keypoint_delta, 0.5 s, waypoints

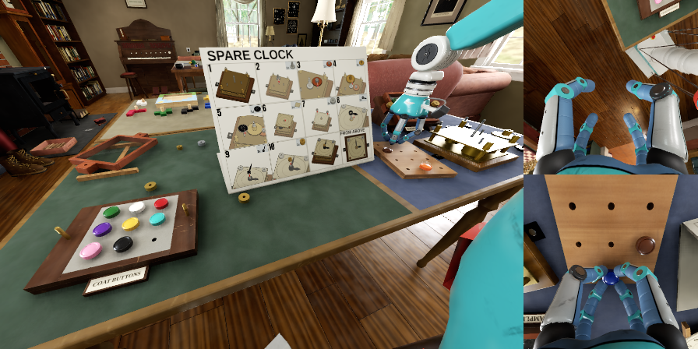R 407 235 493, 0 100 -1, -74 1 67, 18, tips 0 -16 123, 15 0 123, 0 16 123, -16 0 123. L -446 -66 -48, 0 100 0, 80 0 60, 61, tips 0 37 123, 37 0 123, 0 -37 123, -37 0 123. Base. Head -37 37. Camera 269, 0 60 80, 100 0 0

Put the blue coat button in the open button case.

R475447436489500510511499489t500516491i476500485m500476486r523500486 L500500499503500503496500498t500500500i500500500m500499500r500500500 B500500500 E501500
